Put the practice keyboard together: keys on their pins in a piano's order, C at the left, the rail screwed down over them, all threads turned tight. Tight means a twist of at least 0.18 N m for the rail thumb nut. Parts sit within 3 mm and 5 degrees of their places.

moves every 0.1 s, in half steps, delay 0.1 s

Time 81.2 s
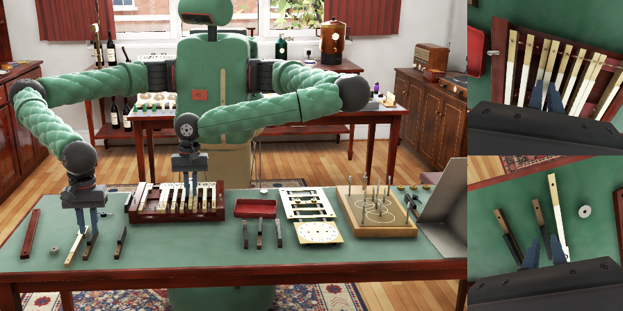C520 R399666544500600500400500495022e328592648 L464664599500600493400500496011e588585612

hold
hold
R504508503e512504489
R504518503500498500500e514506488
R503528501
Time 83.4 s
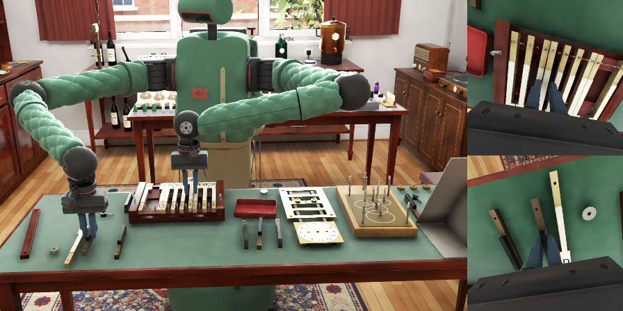C520 R399668544500600500400500493011e328594647 L465661599500600493400500496017e588583612

R512422514 L537472467503500501500
R522438525 L553482450
R540460542501502502500 L572490431503500501500e548500522
R553476558 L584496420504500500500e551502525
R568486577 L594498412e550508526
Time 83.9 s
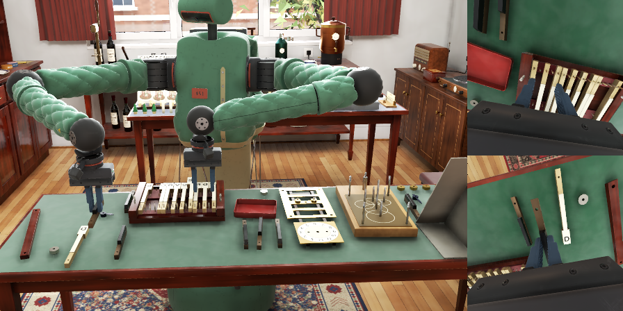C520 R406651550500600499400500494011e326585649 L478655585500600495400500496040e598581616

R579494592 L593502411503502501500e544514524
R590496599 L589502415503502501500e529512516
R595500604502502499500 L580506424502500499500
R593502605 L565516439502500499500
R590508602e526502477 L549528452
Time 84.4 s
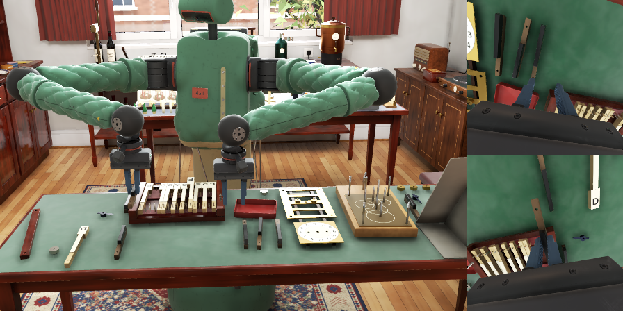C520 R428650575499600500400499495011e326582650 L501656563500600498400500497040e610582623

R579508590e528498476 L531538468
R566510574e526502477 L517544484500500500500
R551518559500502500500e525510478 L507536496
R537524544e522512482 L500522500
R522530529 L498508501
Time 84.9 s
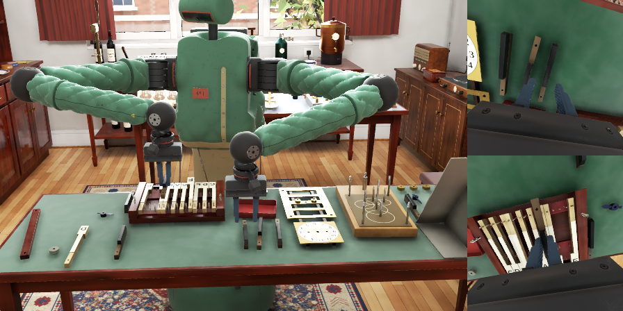C520 R446653595499600499400499496011e331582645 L507665557499600500400499497040e612588624

R509532513
R502522504
hold
R499502503
hold
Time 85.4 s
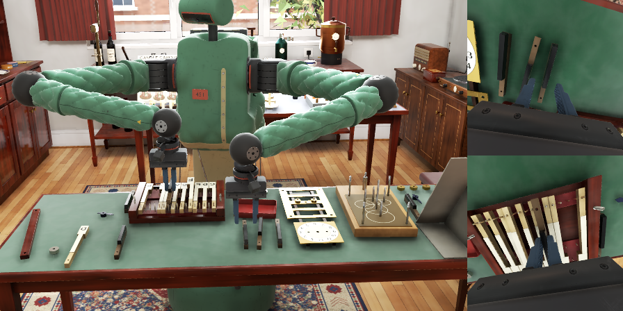C520 R448658597499600500400499496011e333585644 L507666556500600499400500497040e612589624

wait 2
R498502501
hold
R496502502 L496500502
R495502503
R496502502
hold
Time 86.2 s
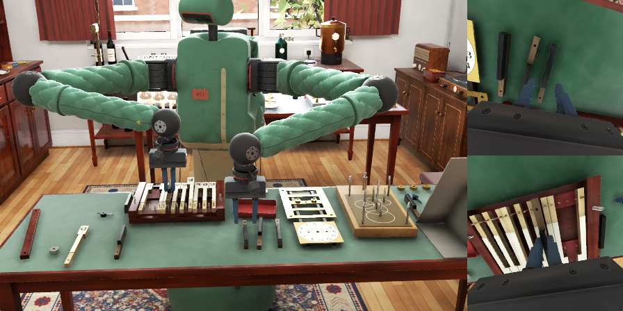C520 R448659597499600500400499496011e333585644 L506666556500600499400500497040e612589624

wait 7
R499500503
hold
hold
hold
R499502503501500497500
R499506503
R499510503
R499512503
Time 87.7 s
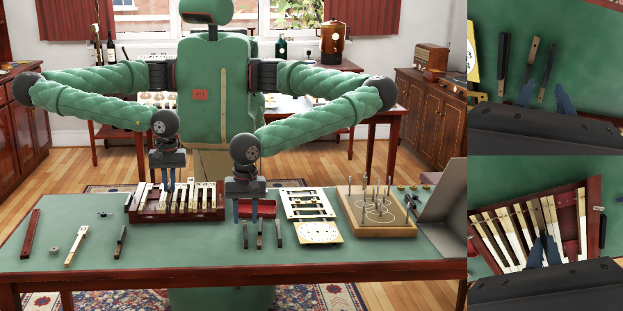C520 R448659597500600500400500496011e332586644 L507666556500600499400500497040e612589624

R499512503
R499512503
R499512503
R499512503
R499512503
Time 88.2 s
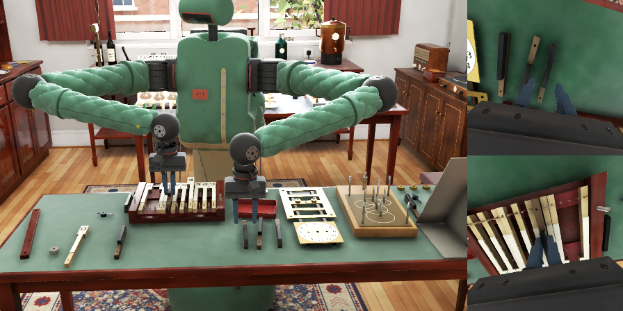C520 R448662598500600500400500496011e332588644 L507666556500600499400500497040e612589624

R501512502
R499512503
R498508501
hold
R499502503
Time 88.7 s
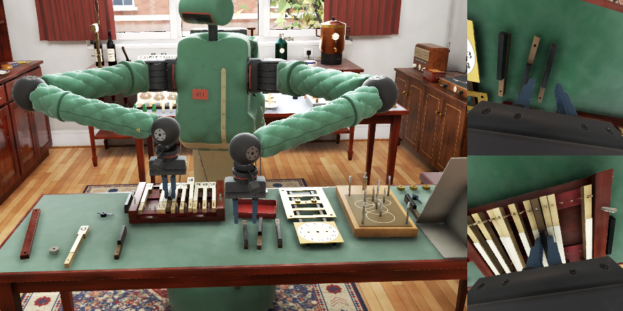C520 R448665597500600500400500496011e332589644 L507666556500600499400500497040e612589624

hold
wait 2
R499500503500500500510
R499500503500500500506
hold
hold
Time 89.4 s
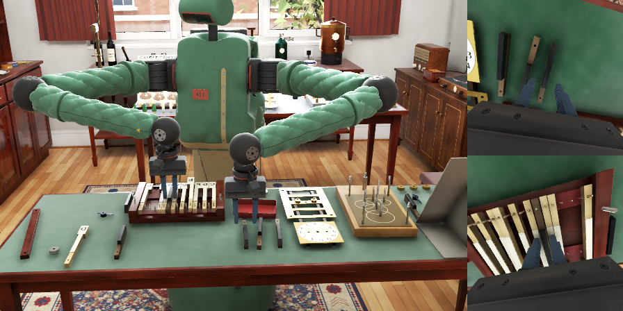C520 R448665598500600500400500496021e332589644 L507666556500600499400500497040e612589624

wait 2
R500498500
R500488500
R506480503498500501505
R523474506
R541478506e538484473
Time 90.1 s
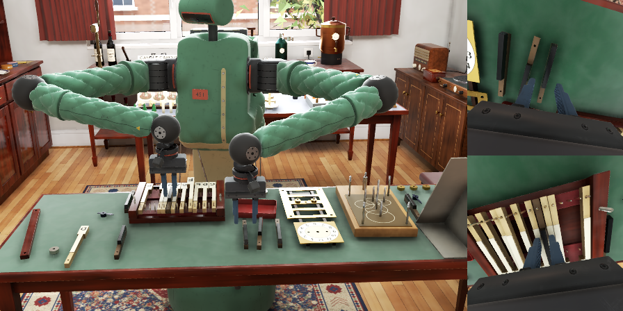C520 R448663598500600500400500496022e333588644 L506666556500600499400500497040e612589624

R553490506
R557500509
R548502509
R535502507
R523502506
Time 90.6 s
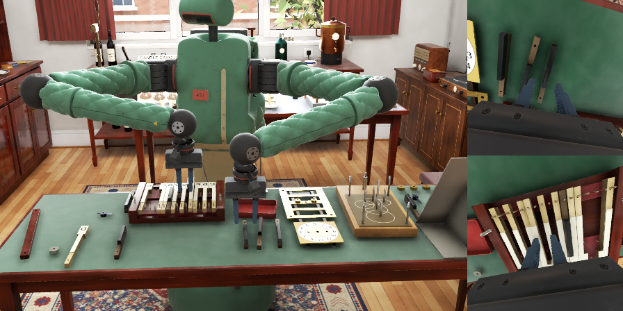C520 R461660599500600500400500496022e342586637 L507666556500600499400500497040e612589624

R511502503
hold
hold
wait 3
R499502503502500499500
R499506503504500500500
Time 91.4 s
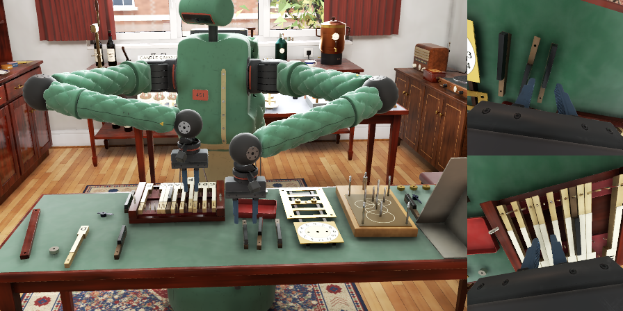C520 R465660599500600500400500496022e345587635 L507666556500600499400500497040e612589624

R500510500506500499500
R500512500506500499500
R498512501507500501500
R498512501505500502500
R499512503504500500500
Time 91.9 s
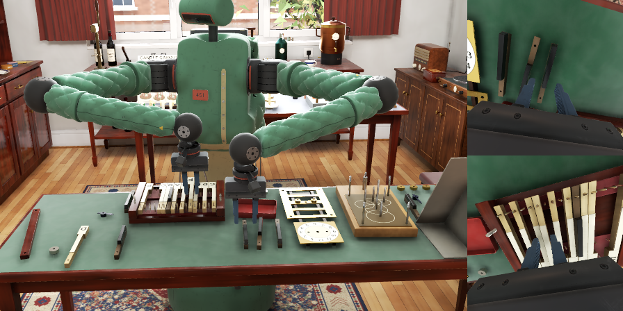C520 R465662599500600505400500496022e346589634 L507666556500600499400500497040e612589624

R497510504504500500500
hold
hold
R499502503500500500478
hold
hold
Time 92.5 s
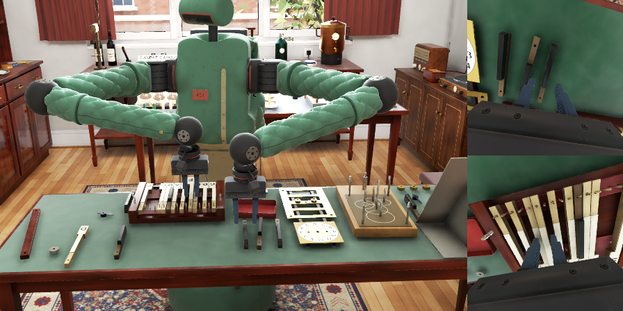C520 R465664599500600508400500496022e347590634 L507666556500600499400500497040e612589624

hold
hold
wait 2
R498502501497500499500
R498502501496500500500
R498502501495500498500
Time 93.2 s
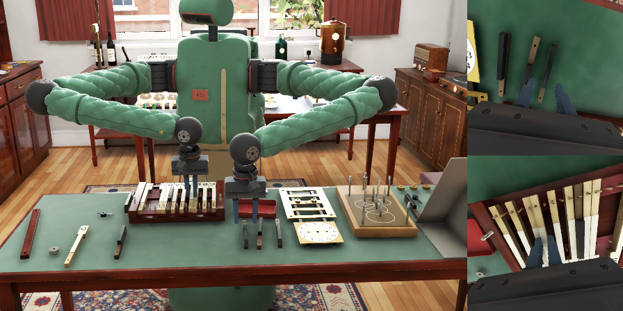C520 R465664599500600508400500496011e346590634 L507666556500600499400500497040e612589624

R499502503493500499500
R499502503491500500500e504496498
R499502503493500499500
R499502503495498498500
hold
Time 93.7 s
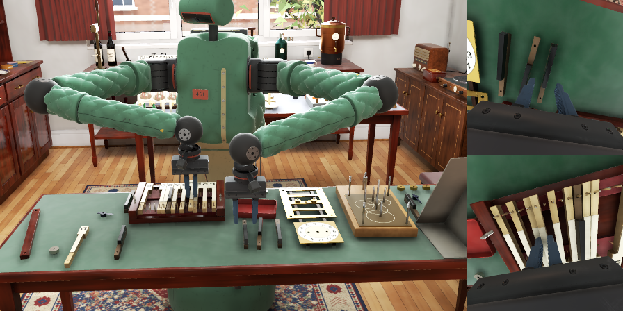C520 R465665599500600502400500496011e346589634 L507666556500600499400499497040e612588624

R499502503498500501500
hold
R499500503
hold
L498504501502500499482
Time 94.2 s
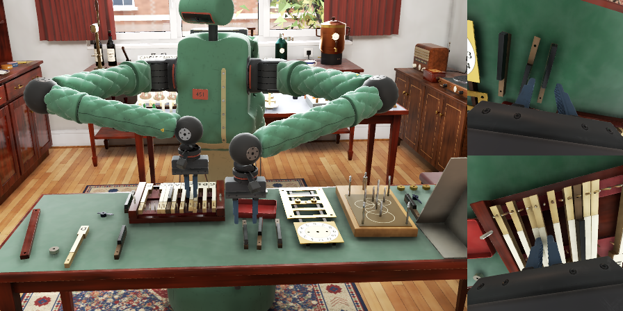C520 R465665599500600500400500496011e346589634 L507666556500600499400500497040e612589624

L498514501
L498524501500502500500
L499530503
L497530504
L497522504
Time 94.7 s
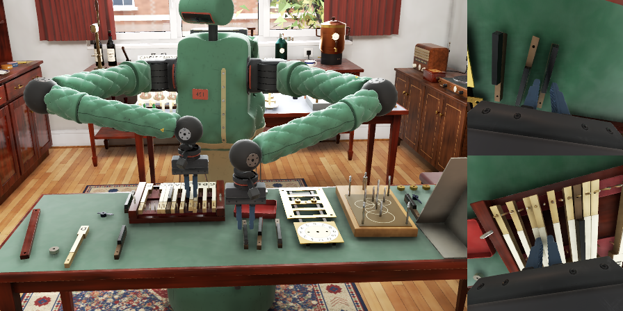C520 R465665599500600500400500496011e346589634 L507671556500600500400500498022e612591623

L498512501
L498504501
hold
R499500503500500500510 L497500504500500500478
R499500503500500500506
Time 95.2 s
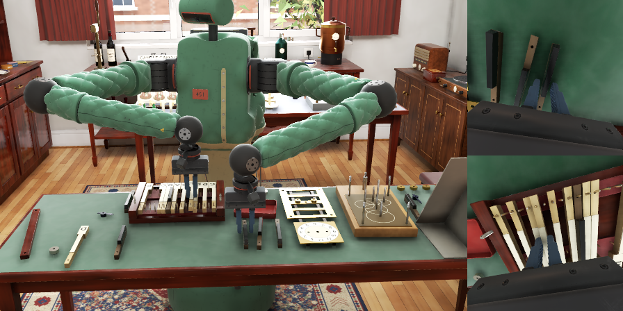C520 R465665599500600500400500496011e346589634 L506673556500600500400500498022e611592623

hold
R498502501
R498502501
hold
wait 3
R499488503 L498482501
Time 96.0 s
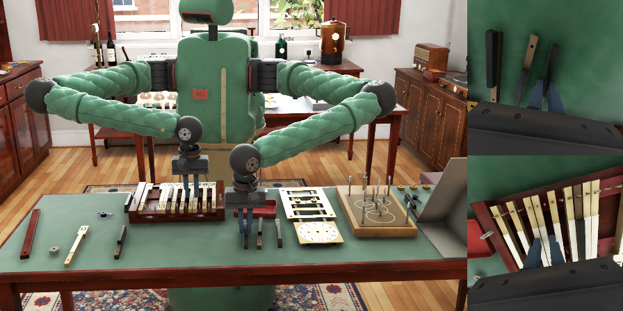C520 R465665599500600500400500496017e346589634 L506673556500600500400500498011e611592623

R496476502499500498523 L498464501
R488470495 L499444503
R479474486 L500438504
R462478470 L496446505499502498500
R445484454e475492517 L490458507499510498500e487480493
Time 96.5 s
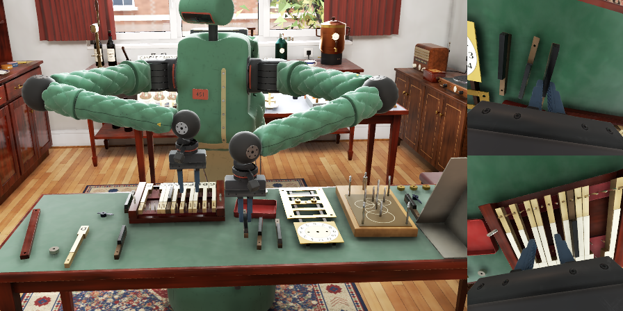C520 R463659598501600500400501496040e344587636 L506663556500600500400500498011e612588624

R425492438e468494521 L481468515500532500500e482482491
R412496426500498500500e464500526 L474472523500554500500
R400498417 L465476532500578500500
R396498412 L458480540500596500500
R393502412 L450488547502602499500
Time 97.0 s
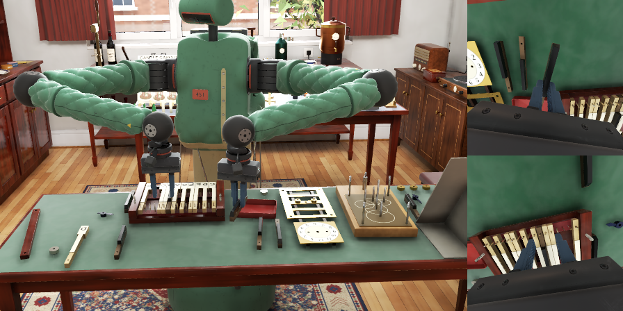C520 R443657580501600500400501495040e334585643 L501654561500600500406500535011e611583623

R393504412e484508513 L446492548500602500500e467500479
R395502411e492504506 L445496547500602500500e464500478
R396500410e498506501 L446498548500604500500e464504478
R402502416e506512495 L447502550500602500500e464508478
R405506419498498501500e509514491 L448502547500602500500e462506479
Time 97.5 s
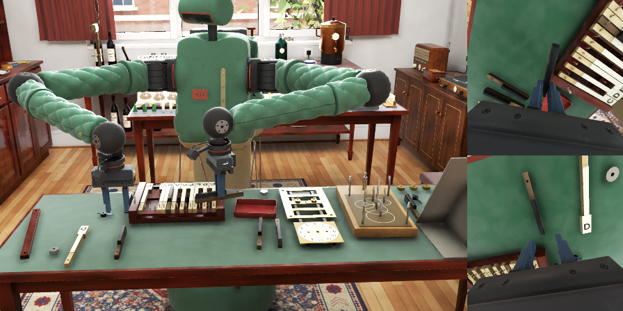C520 R413657556501600501400501495040e327587648 L487652573500600500476500597011e604583620

R417514428e518518484 L446502548500604500500e458510477
R435524444e521520480 L448500547500602500500e459510478
R453536457 L447502550502602499500e457508478
R470544473 L449504549502602499500e455506478
R486542487 L452508546501602502500e456510480
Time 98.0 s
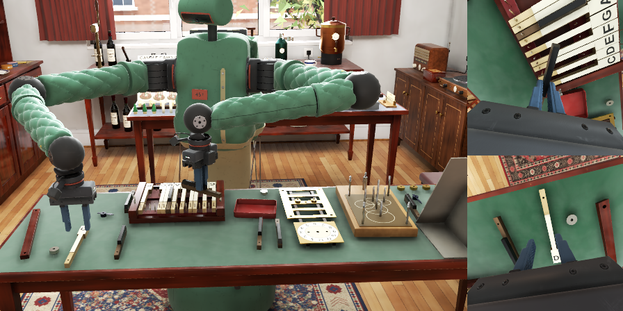C520 R392662538501600501400501494040e328590647 L473652586501600499565500576011e595584615

R495532496 L458510540501596502500
R503514501 L467512533500576500500
R504506503 L477518525500556500500
L486520516500530500500
L493520508500510500500
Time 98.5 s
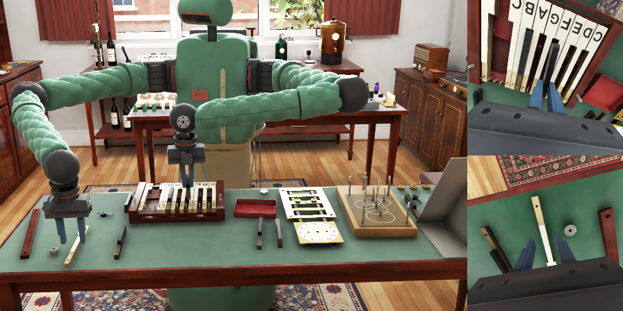C520 R390669536501600500400501494040e329594646 L462655595500600500600500509011e587586611

L499518503
L501512502
hold
hold
hold
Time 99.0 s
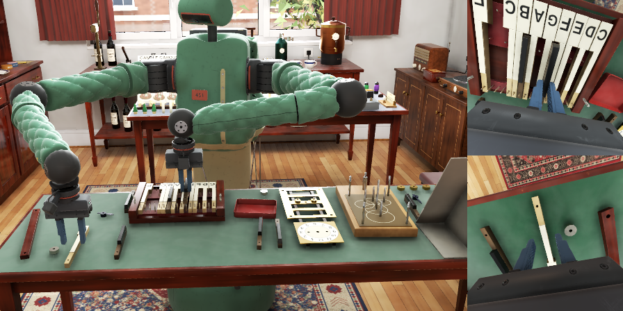C520 R390669536501600500400501494040e329594646 L461659596500600500600500504011e585588610

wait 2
R505498502 L505502502
hold
L505500502
R501500502
hold
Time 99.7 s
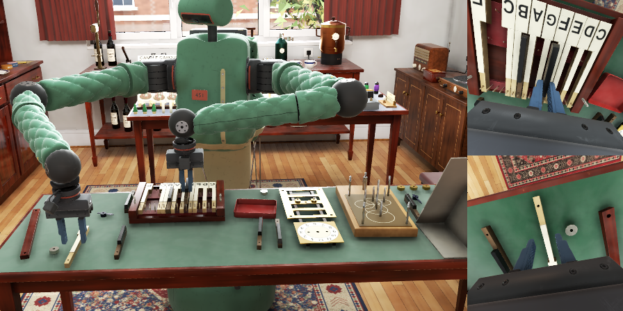C520 R391669536501600500400501494040e329594646 L462659596500600500600500505011e586588611

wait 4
L501502502
L501504502
L502508504
L502510504
L501512502
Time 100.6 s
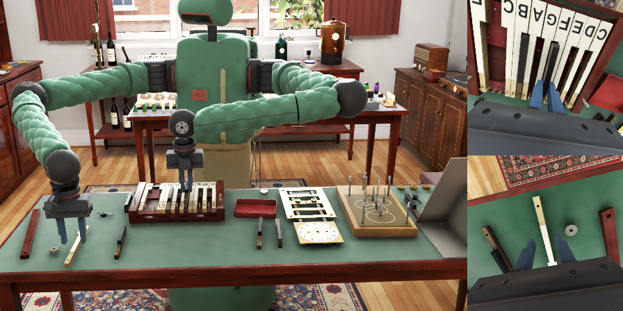C520 R391669536501600500400501494040e329594646 L462659596500600500600500505011e586589611

L501512502
L503512501
L503512501
L503512501
L503512501
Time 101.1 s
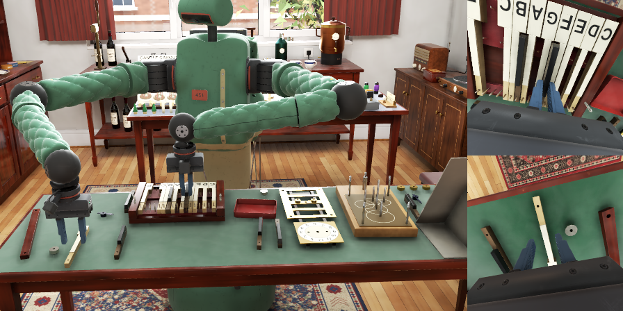C520 R391669536501600500400501494040e329594646 L461662596500600500600500504011e586590610

L503512501
L503512501500500500500
L503510501
hold
hold
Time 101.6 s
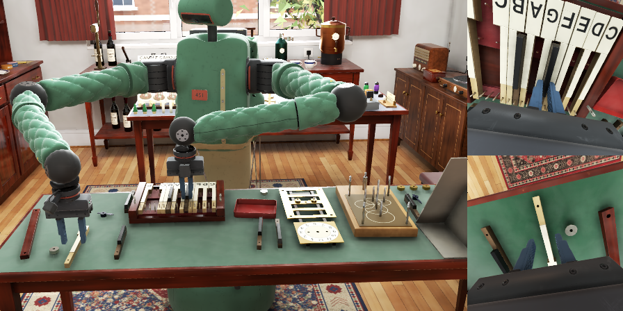C520 R391669536501600500400501494040e329594646 L462665596500600500600500504011e585592610

hold
R501506502500500500482e514502488
R501514502
R502520504 L501500502
R502526504
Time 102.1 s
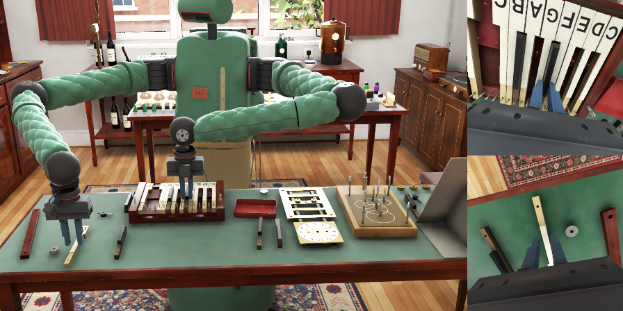C520 R391671536501600500400501494022e329594646 L462665596500600500600500504011e585591610

R501518502
R501512502
hold
hold
R501500502498500501478 L503500501500500500510
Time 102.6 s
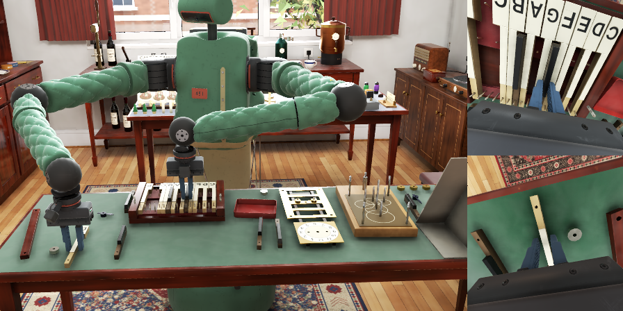C520 R391675536501600500400501494022e329596646 L461665596500600500600500504011e585591610

R501500502 L503502501500500500506
hold
hold
hold
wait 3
R503482501 L502486504
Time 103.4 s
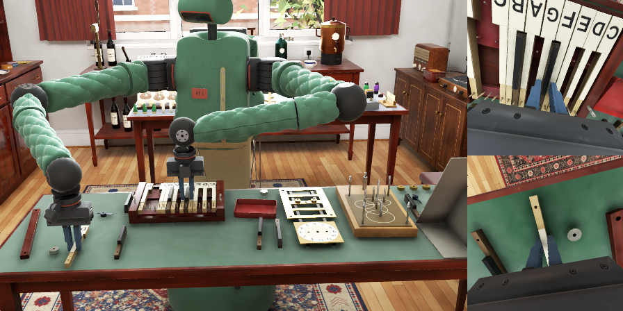C520 R390675536500600499400500494011e329596646 L462665596500600500600500504017e585591610

R503462501 L503472501500500500523
R502442504 L508466498
R504436507e511474492 L519468493e501496502
R512438514e510472493 L538472482498502501500e529488512
R521448527e504478498 L557480470
